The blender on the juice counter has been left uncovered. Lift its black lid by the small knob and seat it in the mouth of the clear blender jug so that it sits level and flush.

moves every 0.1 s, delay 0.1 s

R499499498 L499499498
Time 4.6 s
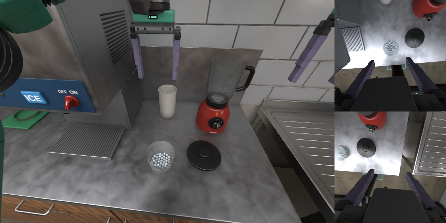C541 R587538321500600500600500490080e584509253 L495542333500600500600500490080e455505275

R496505501502498500500
R492515504504495499497
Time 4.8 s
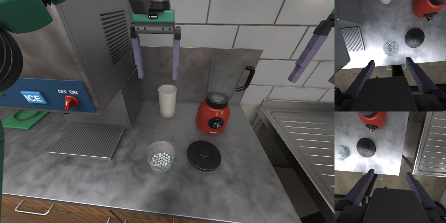C541 R587538321500600500600500491080e584509253 L495542333500600500600500490080e455505275

R486528507506491499500 L499500499
R480540511510488500500
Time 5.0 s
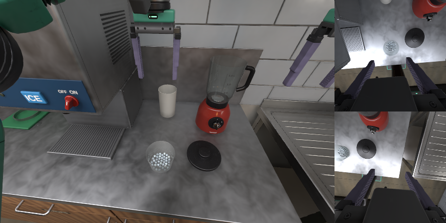C541 R585543323501600504600499495077e586509252 L495542333500600500600500490080e455505275

R476546512512487501500
R474547510513486501497
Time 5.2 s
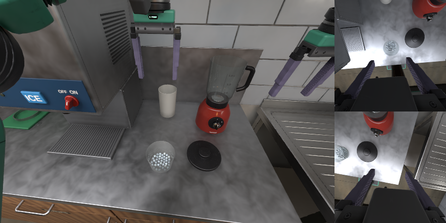C541 R581552326500599511600499505077e591511249 L495542333500600500600500490080e455505275

R474547509515486502500
R474546508516487503500
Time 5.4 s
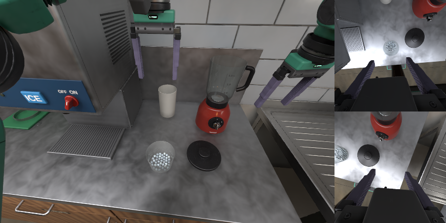C541 R576562328498598520599499515074e595515245 L495542333500600500600500490080e455505275

R474545506515488504500
R474544504515489505500
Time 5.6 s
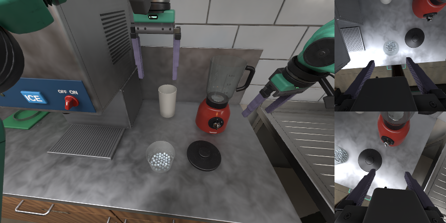C541 R570572330493595531597499524074e600519242 L495542333500600500600500490080e455505275

R474543503516490506500
R474542502517490506497
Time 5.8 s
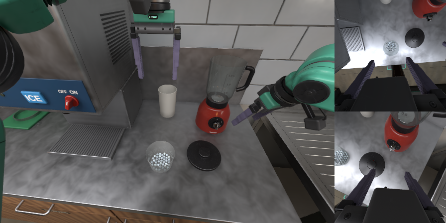C541 R565582331487591540595500531074e604525240 L495542333500600500600500490080e455505275

R474541500517491506500
R474540498517492507500
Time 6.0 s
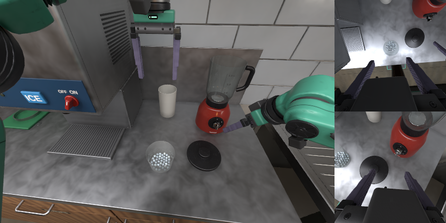C541 R560591331480585549593499538074e608532238 L495542334500600500600500490080e455505275

R475538497517492508500
R476537497517493509500
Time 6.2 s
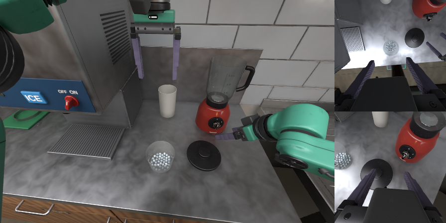C541 R554599331473577558590500543071e611540236 L495542334500600500600500490080e455505275

R479533496515494508500
R482527495512495506500
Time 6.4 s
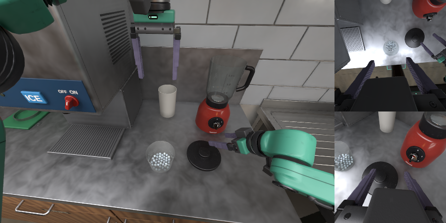C541 R549606331465568565588500547071e613548234 L495542334500600500600500490080e455505275

R486522495511496506500
R488519495509497505500
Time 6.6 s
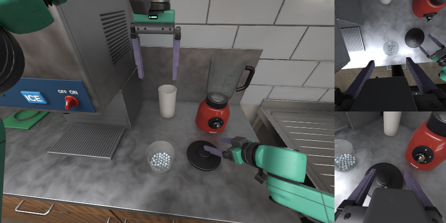C541 R546611330460561569586500550071e613553233 L495542334500600500600500490080e455505275

R491516495507497504500
R494510496
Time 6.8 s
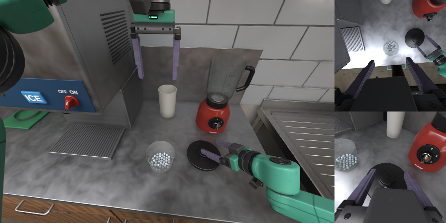C541 R543615329457555571586500552071e614556233 L495542334500600500600500490080e455505275

R498504497
hold
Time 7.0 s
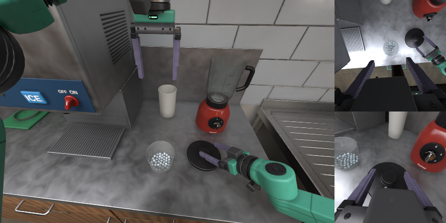C541 R542617328455553572585500553071e613556235 L495542334500600500600500490080e455505275

hold
R499499499
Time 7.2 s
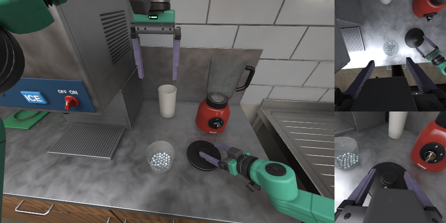C541 R543617328455553572585500553071e613557235 L495542334500600500600500490080e455505275

hold
R499501501
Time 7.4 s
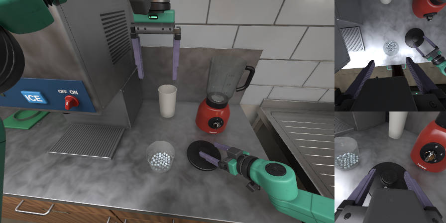C541 R543617328455553572585500553071e613557235 L495542334500600500600500490080e455505275

R496507504
R494514506
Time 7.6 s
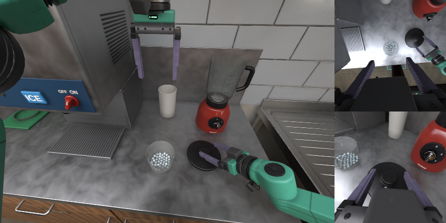C541 R542618329455553572585500553071e613556236 L495542334500600500600500490080e455505275

R494519506
R495517504e491486530
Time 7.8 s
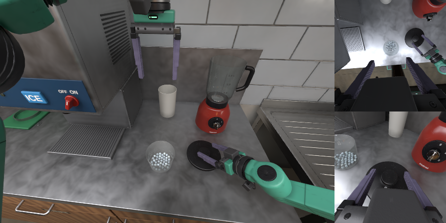C541 R541621331455553572585499553071e612554241 L495542334500600500600500490080e455505275

R497511502e492489522
R498506500e496493512
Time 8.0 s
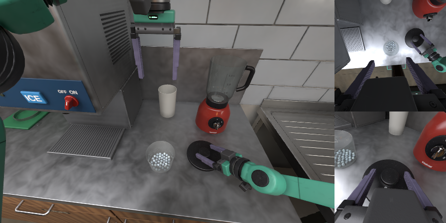C541 R540625331455553572585499553071e610551247 L495542334500600500600500490080e455505275

R499502498e498498505
Re499500502
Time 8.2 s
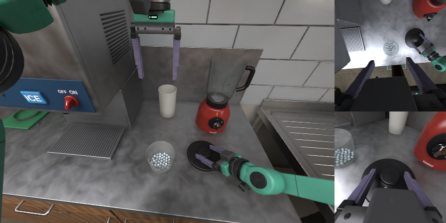C541 R540626331455553572585500553071e610550250 L495542333500600500600500490080e455505275

hold
R499499499500500500460
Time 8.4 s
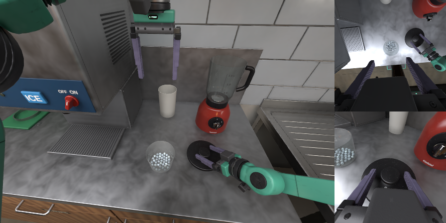C541 R541626331455553572585500553071e609550250 L495542333500600500600500490080e455505275

R499500499500500500460
R499499499500500500460
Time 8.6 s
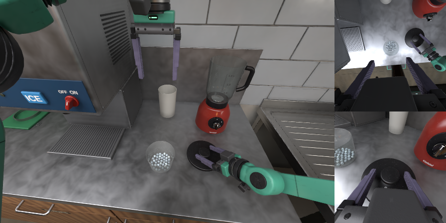C541 R541627331455553572585500553067e609550250 L495542334500600500600500490080e455505275

R499499499500500500460
R499499499500500500490
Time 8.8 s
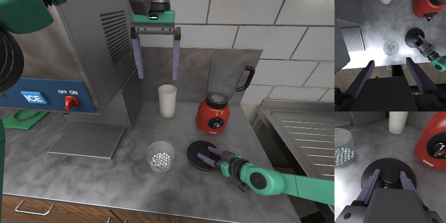C541 R541627331455553572585500553050e609550250 L495542334500600500600500490080e455505275

R499499499500500500490
R499496499500500500490
R499489499
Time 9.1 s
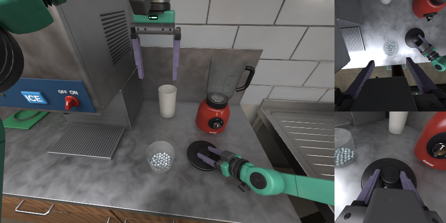C541 R541627331455553572585500553050e609550250 L495542334500600500600500490080e455505275

R499481499
R499471499
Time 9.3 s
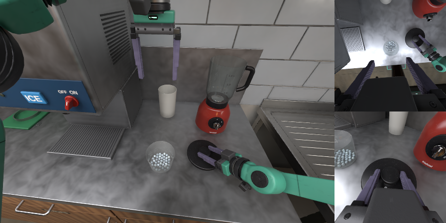C541 R541624331455553572585500553050e610549249 L495542333500600500600500490080e455505275

R498468499
R498472499
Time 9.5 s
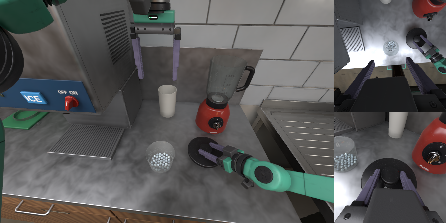C541 R541618331455553572585500553050e610547246 L495542333500600500600500490080e455505275

R499481499
hold
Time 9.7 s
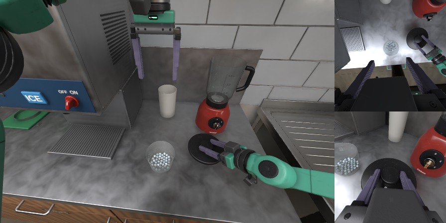C541 R540613331455553572585500553050e610543245 L495542333500600500600500490080e455505275

R499497499
hold
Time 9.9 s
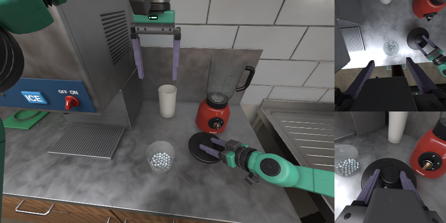C541 R541612331455553572585500553050e610542244 L495542334500600500600500490080e455505275

hold
hold
hold
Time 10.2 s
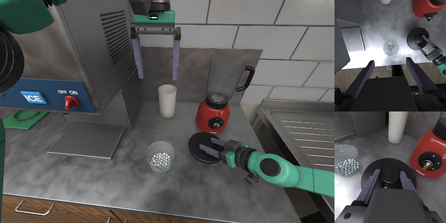C541 R540612331455553572585500553050e610542244 L495542333500600500600500490080e455505275

R498498498
R498498498
R498498498
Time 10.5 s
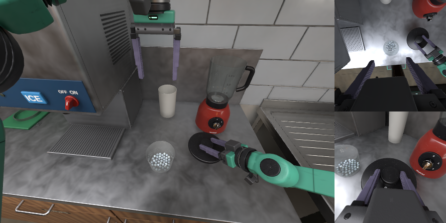C541 R540611331455553572585500553050e610541244 L495542333500600500600500490080e455505275

hold
hold
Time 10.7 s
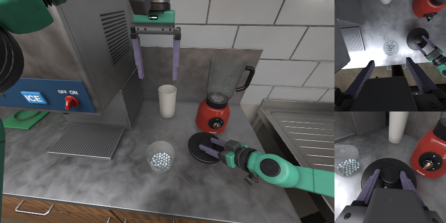C541 R540611331455553572585500553050e610541244 L495542334500600500600500490080e455505275

R500487499
R500474500
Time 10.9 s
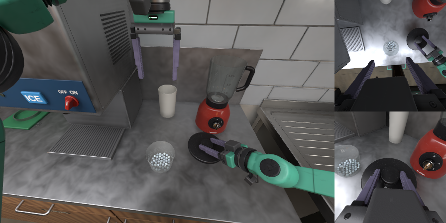C541 R540611331455553572585500553050e610541244 L495542334500600500600500490080e455505275

R500459501500501500500
R499450501500502500500
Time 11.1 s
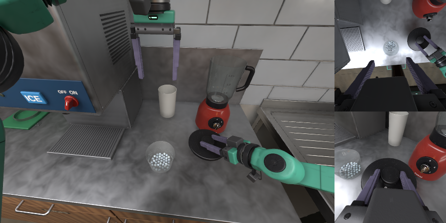C541 R540604331455553572585500553050e609538242 L495542333500600500600500490080e455505275

R499444501500502499500
R500443502501502499500
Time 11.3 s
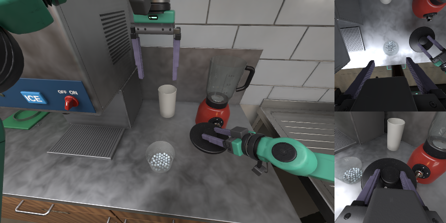C541 R540593332456553572586500552050e607530239 L495542333500600500600500490080e455505275

R500443503501502500500
R501444504501502501500e488482482
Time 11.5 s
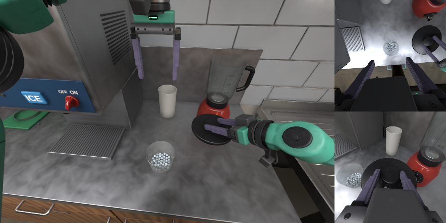C541 R541581332458553573586500550050e604522234 L495542334500600500600500490080e455505275

R502444505501502500500e489485485
R503444507500502500500e488486489
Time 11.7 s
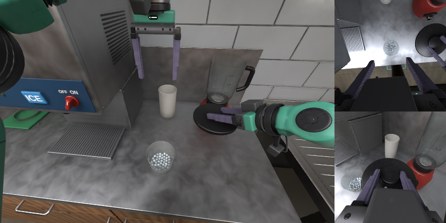C541 R541570334459553574587500549050e601517230 L495542334500600500600500490080e455505275

R503444509500502500500
R503445511501502500500
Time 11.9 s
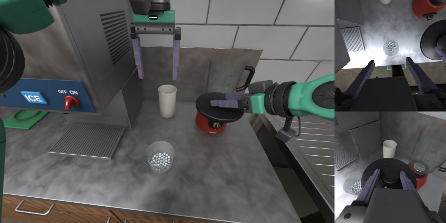C541 R542558335460554574588500548050e598514227 L495542334500600500600500490080e455505275

R504447516501503500500
R507450521501503500500
